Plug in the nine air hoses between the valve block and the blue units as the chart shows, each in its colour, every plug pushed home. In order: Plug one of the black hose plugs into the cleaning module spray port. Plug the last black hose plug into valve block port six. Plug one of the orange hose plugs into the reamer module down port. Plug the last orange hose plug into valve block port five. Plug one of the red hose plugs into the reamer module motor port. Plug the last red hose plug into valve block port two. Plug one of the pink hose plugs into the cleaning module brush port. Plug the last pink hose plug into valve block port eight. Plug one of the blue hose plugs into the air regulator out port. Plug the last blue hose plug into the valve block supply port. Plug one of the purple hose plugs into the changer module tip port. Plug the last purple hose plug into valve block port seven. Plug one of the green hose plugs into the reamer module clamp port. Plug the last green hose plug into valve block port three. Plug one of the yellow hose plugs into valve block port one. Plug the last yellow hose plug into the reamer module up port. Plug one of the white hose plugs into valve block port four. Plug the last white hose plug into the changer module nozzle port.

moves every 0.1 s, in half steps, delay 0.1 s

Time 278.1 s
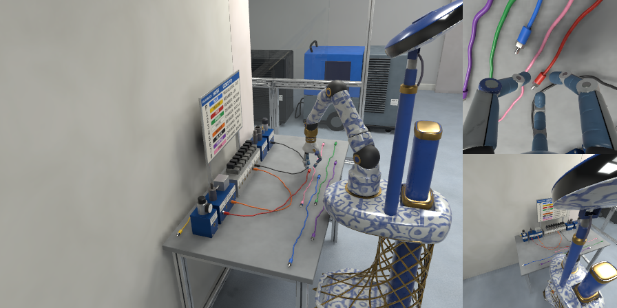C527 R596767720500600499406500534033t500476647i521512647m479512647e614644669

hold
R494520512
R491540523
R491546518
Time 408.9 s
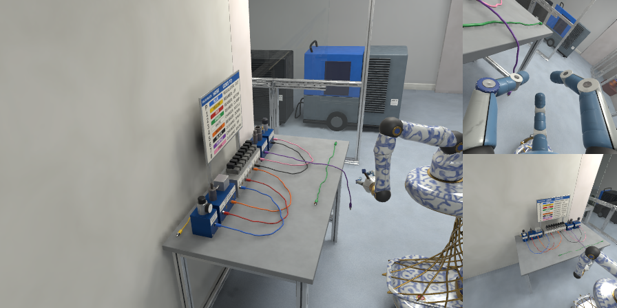C527 R661771681502517598600500498037t500473647i523513647m477513647e661681623

R500514560526492500500
R500510541518494500500
R499504521
hold
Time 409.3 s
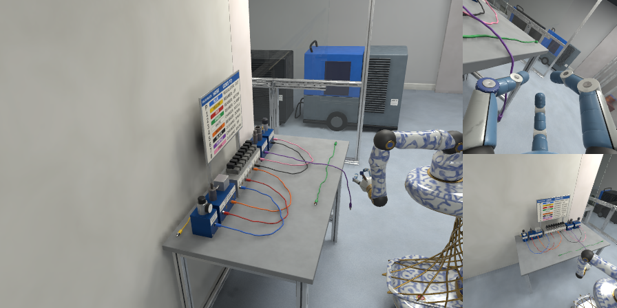C527 R660773692498500600600500502037t500473647i523513647m477513647e658692624

R501500502
hold
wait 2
R500502500
R500508500e500510500
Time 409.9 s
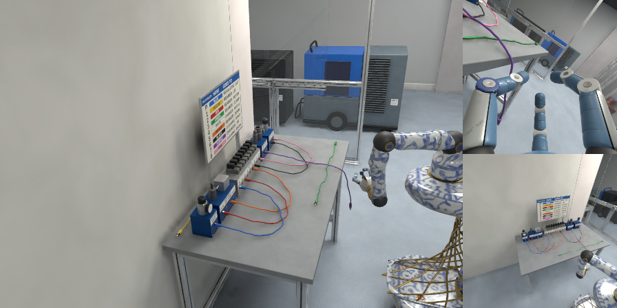C527 R660773693497500600600500503037t500473647i523513647m477513647e658692624

R500518500e500520500
R500528500e500530500
R500536500e500538500
R500546500e500548500
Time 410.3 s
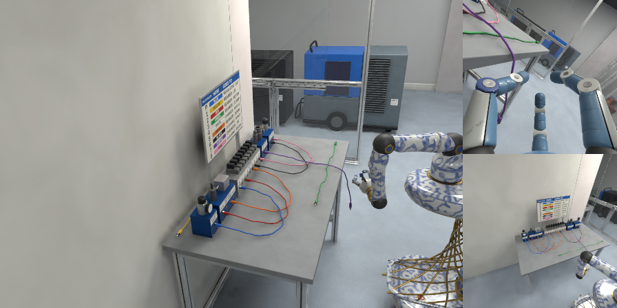C527 R660778693497500600600500503037t500473647i523513647m477513647e658698624

R500552500e499556498
R500542500e500544500
R500538500e500540500
R500536500e500538500
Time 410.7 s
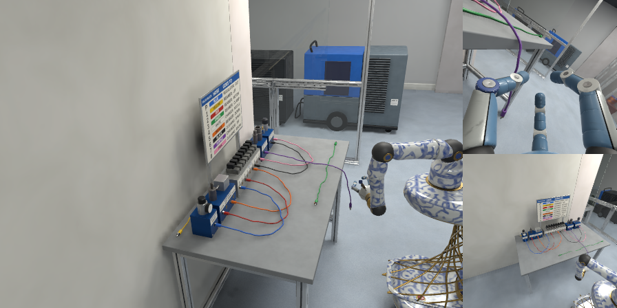C527 R660787693497500600600500503037t500473647i523513647m477513647e658708624

R500536500e500538500
R501536502e500538500
R501534502e500536500
R500534500e500536500
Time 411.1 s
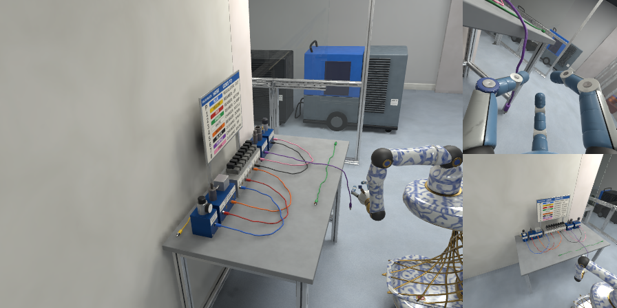C527 R660795693497500600600500503037t500473647i523513647m477513647e658715624

R500532500e500534500
R502530499e501532502
R500536500e501536502
R500544500e500546500
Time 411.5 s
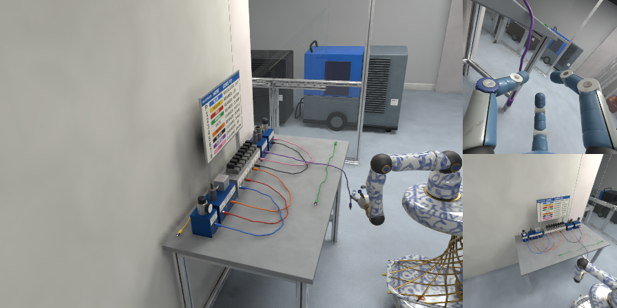C527 R660802693497500600600500503037t500473647i523513647m477513647e658723624

R500542500e500544500
R500540500e500544500
R500540500e500542500
R500536500e500538500
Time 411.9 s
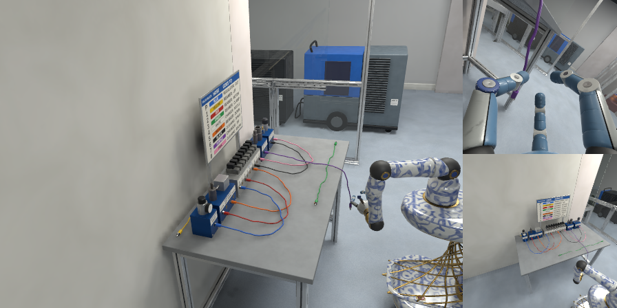C527 R660811693497500600600500503037t500473647i523513647m477513647e658732624

R500534500e500536500
R500534500e500536500
R500534500e500536500
R500532500e500534500
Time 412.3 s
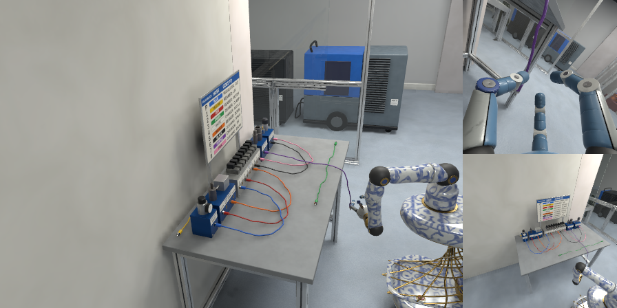C527 R660819693497500600600500503037t500473647i523513647m477513647e658739624

R500530500e500532500
R500528500e503530500
R500536500e503536500
R501540502e503540500
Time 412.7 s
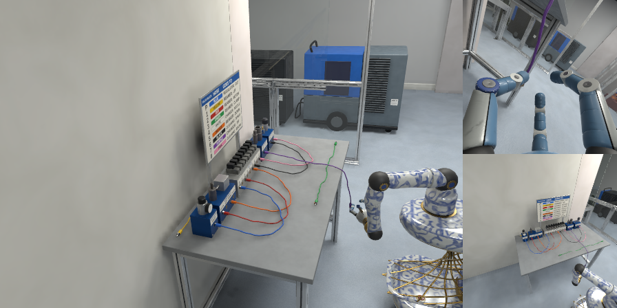C527 R660826693497500600600500503037t500473647i523513647m477513647e658746624

R500536500e501538502
R500524500e502528499
R500514500e500516500
hold
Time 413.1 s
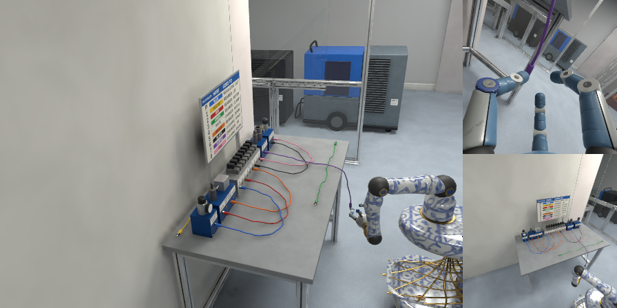C527 R660832693497500600600500503037t500473647i523513647m477513647e658752624

hold
hold
R486512530500500487500
R474522560501500476500
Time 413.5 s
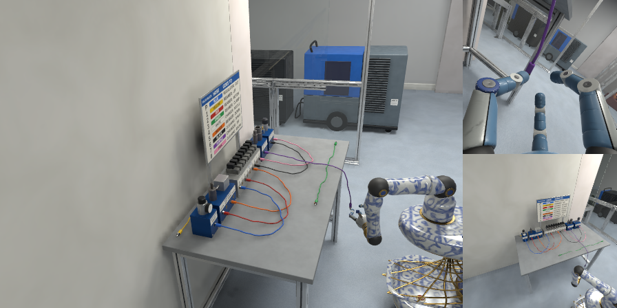C527 R660833693497500600600499503037t500473647i523513647m477513647e658753625

R479518566502500480500
R492506550
R500500528
R500500510
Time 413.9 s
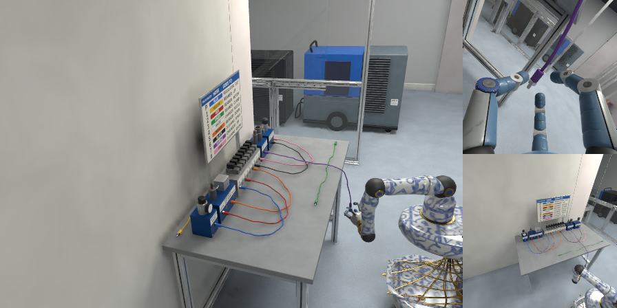C527 R656835705498499600599488502037t500473647i523513647m477513647e657756631

hold
hold
R499500511497500500500
R496500524496500501500
R497500525
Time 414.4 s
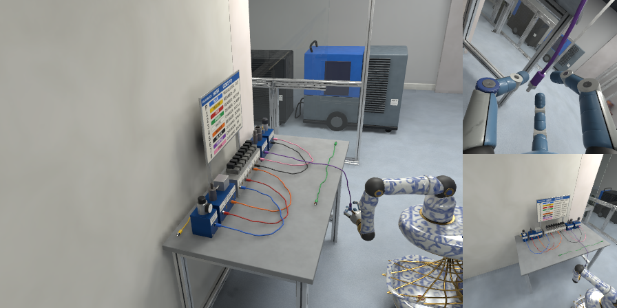C527 R656836707498501600599488502037t500473647i523513647m477513647e657755633

R500500518
R500500510
hold
hold
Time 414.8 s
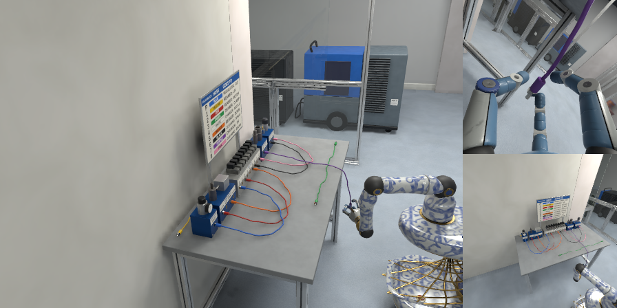C527 R656836711497501600599488503037t500473647i523513647m477513647e657755634

Rt500503500i497498500m503498500
Rt500505500i495497500m505497500
Rt500505500i495497500
Rt500505500i494497500m505497500
Rt500505500i494497500m505497500
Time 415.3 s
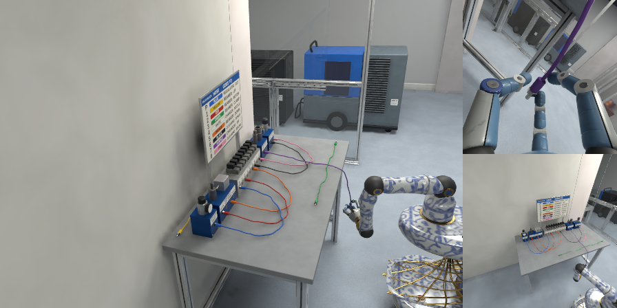C527 R656836711497501600599488503026t500478647i518510647m482511647e657755634

Rt500505500i494497500m505497500
Rt500505500i494496499m505497499
Rt500501500i494496499m506496499
Rt500507497i491494495m508495496
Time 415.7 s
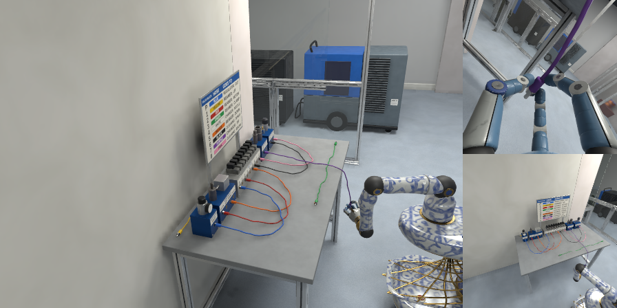C527 R656836711497501600599488503017t500482648i513508648m487508647e657755634

Rt500520490i477486484m522487485
Rt500531482i466480470m532481472
Rt500533478i464478466m532479469
Ri466478467m527480472
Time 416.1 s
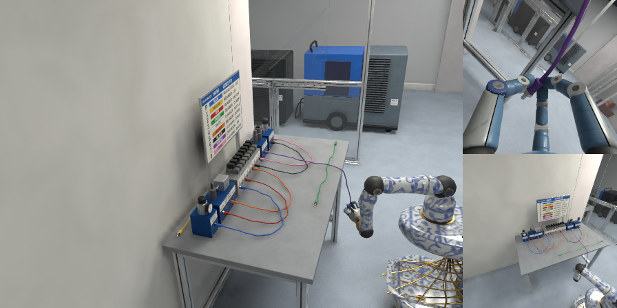C527 R656836711497501600599488503007t500483647i508507645m498507642e657755634

Rm525480474
hold
hold
R502494496493502501500
R502490493486504501500
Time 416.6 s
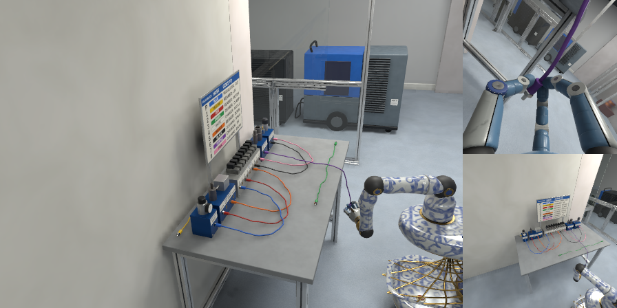C527 R656836711498502600599488503007t500483647i508507645m498507642e657753634

R504484489480508501500
R504482486476510502500
R502480483471510503500
R505478483470512504500
